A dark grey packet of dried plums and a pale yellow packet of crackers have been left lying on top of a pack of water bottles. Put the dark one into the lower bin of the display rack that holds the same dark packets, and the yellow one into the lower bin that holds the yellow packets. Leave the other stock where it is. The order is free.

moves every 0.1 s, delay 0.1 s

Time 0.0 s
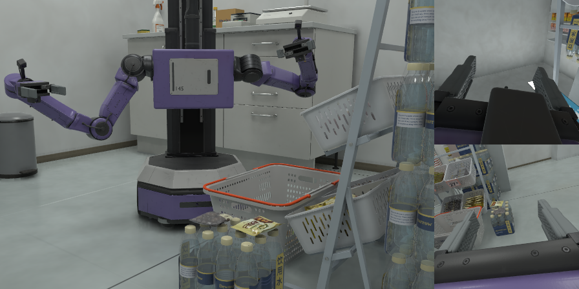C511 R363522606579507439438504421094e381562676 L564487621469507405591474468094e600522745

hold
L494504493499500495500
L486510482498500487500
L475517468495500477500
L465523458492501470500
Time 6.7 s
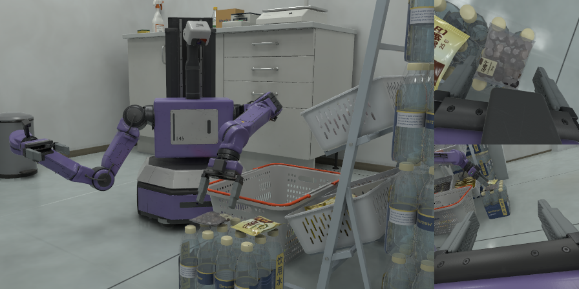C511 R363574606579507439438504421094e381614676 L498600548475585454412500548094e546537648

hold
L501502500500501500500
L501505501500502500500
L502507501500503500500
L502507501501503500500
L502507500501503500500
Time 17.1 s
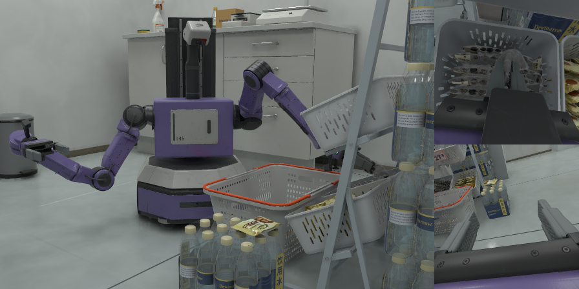C511 R363574606579507439438504421094e381614676 L636586606567535435431499428012e540510661

L520517483506499505500
L512515489505500506500
L505510495
L502505497502500502540
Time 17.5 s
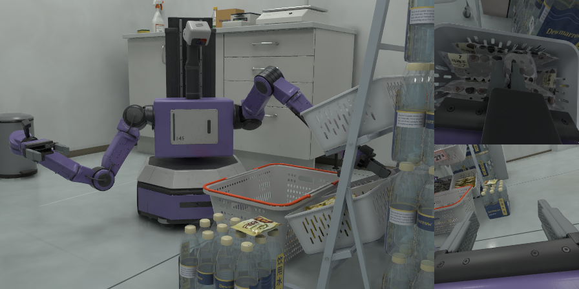C511 R363574606579507439438504421094e381614676 L645591600567542439432500426011e549514660

L500501498501500500540
L500500499501500500540
L500500500500500500524
hold
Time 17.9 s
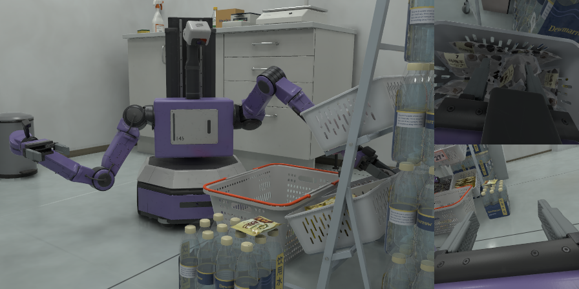C511 R363574606579507439438504421094e381614676 L645592599566544439433500426055e551514660

hold
hold
hold
L489494509
L475488519500501499500
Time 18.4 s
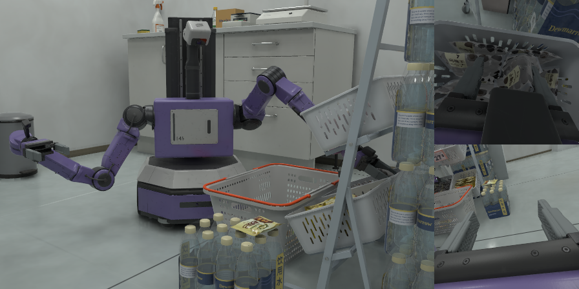C511 R363574606579507439438504421094e381614676 L645592599566544439433500426070e551514660

L459483526500503500500
L449483527501505501524
L441486521504508504500
L435489512506511505500
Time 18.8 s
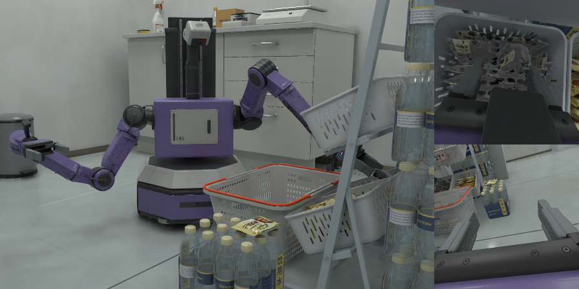C511 R363574606579507439438504421094e381614676 L633588607564544437430500428077e541506665

L433493498508514507500
L432496486509516507500
L435497474509519507500
L438498466509520506500
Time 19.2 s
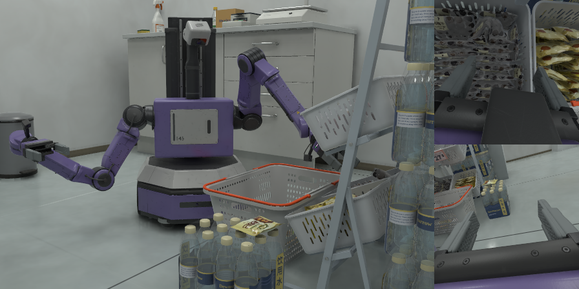C511 R363574606579507439438504421094e381614676 L610585608551554433420500440094e533495677

L441499459509521505500
L443500455508521504500
L445501453507522503500
L446502452506523503500
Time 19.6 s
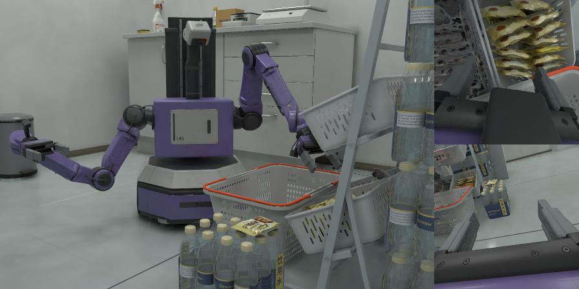C511 R363574606579507439438504421094e381614676 L588584595530564429408500461094e539490684

L447503452506523502500
L448504452505523501500
L449505452504523501500
L450506451503523501500
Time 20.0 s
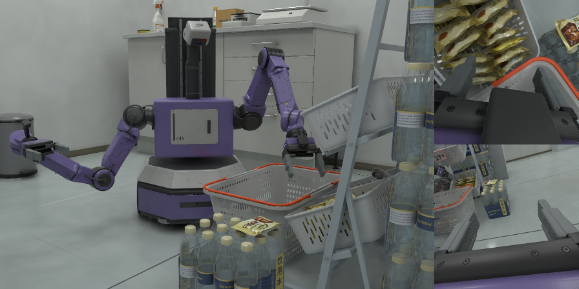C511 R363574606579507439438504421094e381614676 L569586578509570429401501488094e555495682

L453507451502523501500e546551471
L455509451502523500500e536558467
L459511452502523500500e523563463
L463512452501522500500e508565461
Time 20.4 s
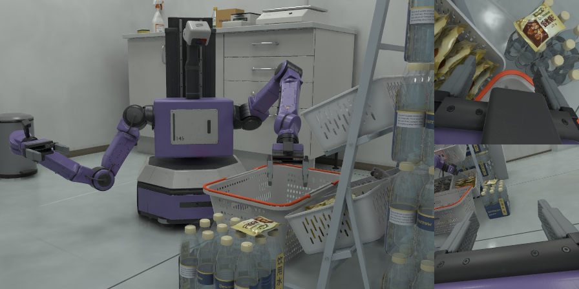C511 R363574606579507439438504421094e381614676 L551589560489573433401500516094e570511671

L469514455501520500500e495563463
L476515460500518500500
L484515467500515500500
L491514474500512501500
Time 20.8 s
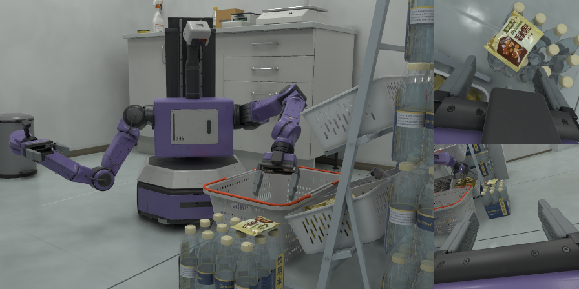C511 R363574606579507439438504421094e381614676 L539593544473575439409500541094e569533658

L496510484
hold
hold
L500500500499500500500
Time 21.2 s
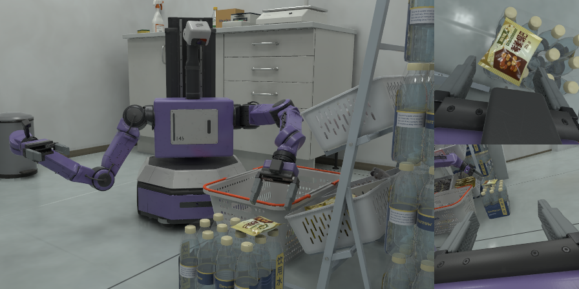C511 R363574606579507439438504421094e381614676 L536597537466575443414500550094e563544652

L500500500
hold
L499500499
L496505495
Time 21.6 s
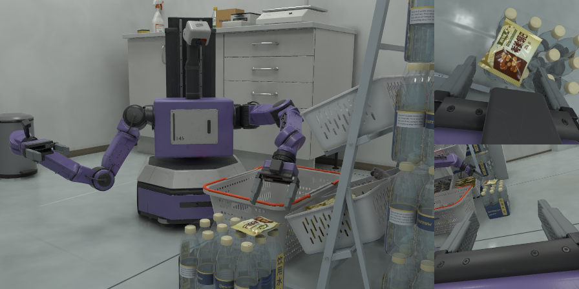C511 R363574606579507439438504421094e381614676 L536597537466574442414500550094e563544652

L493510491499500501500
L491514489
L492516489
L493518491499501500500
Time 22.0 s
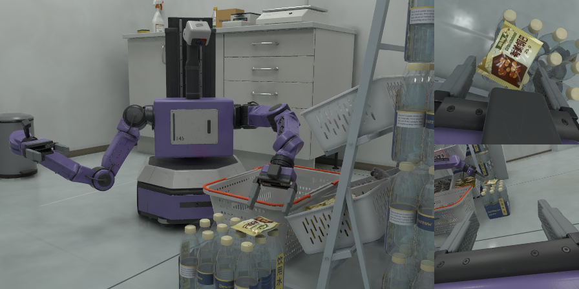C511 R363574606579507439438504421094e381614676 L534600534466574442414500550094e559548650

L496519493
L498517496
L499514498
L499509499
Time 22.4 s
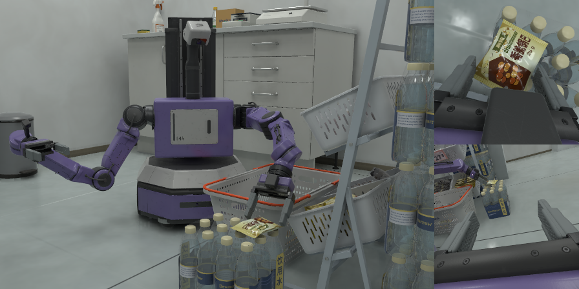C511 R363574606579507439438504421094e381614676 L532607532465573442414500551094e552555648

hold
hold
hold
L500500500500500500490
L500499500500500500490
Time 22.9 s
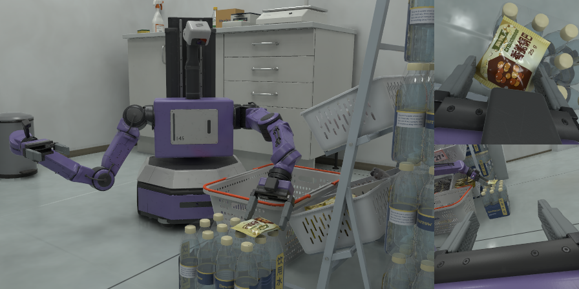C511 R363574606579507439438504421094e381614676 L532608532465573441414500551094e551556647

L500499500500500500490
L500500500500500500490
L500500500500500500490
L500500500500500500490
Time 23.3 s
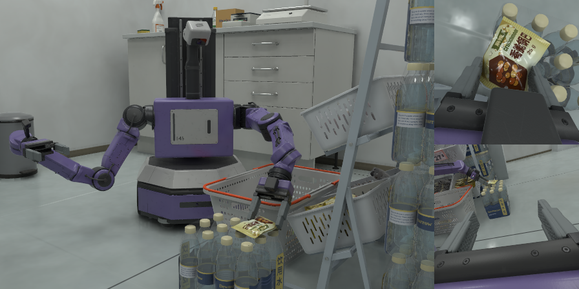C511 R363574606579507439438504421094e381614676 L532608532465573441414500551075e551556647

L500500500500500500490
L500500500500500500490
L500500500500500500490
L500500500500500500490
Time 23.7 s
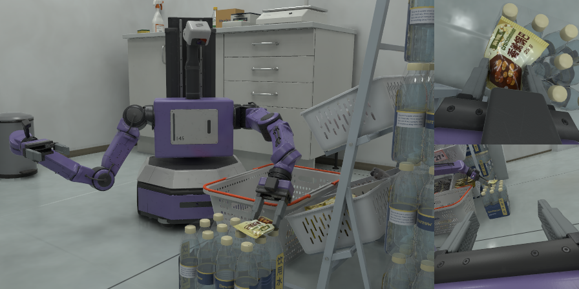C511 R363574606579507439438504421094e381614676 L532608532465573441414500551056e551556647

L500500500500500500490
L500501500500500500490
L500501500500500500490
L500501500500500500490
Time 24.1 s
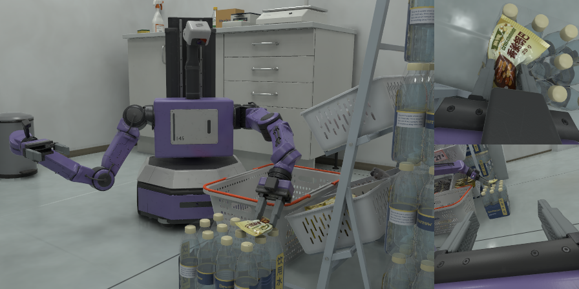C511 R363574606579507439438504421094e381614676 L532608532465573441414500551038e551556647

L500500501500500500490
L500501501500500500490
L500501500500500500490
hold
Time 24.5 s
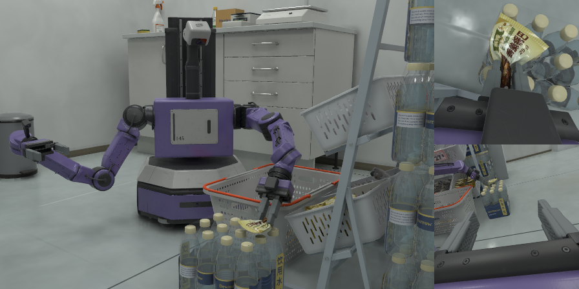C511 R363574606579507439438504421094e381614676 L532608532465573441414501551021e552556647

L500501500500500501496
hold
hold
hold
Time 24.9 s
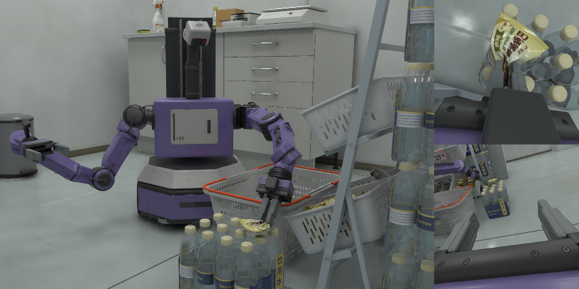C511 R363574606579507439438504421094e381614676 L532608532465573441414500551014e552556648

hold
hold
L499495501
L498484503
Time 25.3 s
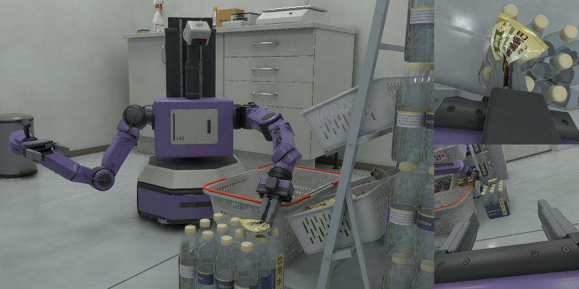C511 R363574606579507439438504421094e381614676 L532608532465573441414500551014e552556648

L495471506500499500500
L490463509
L487462513501498500500
L484465515
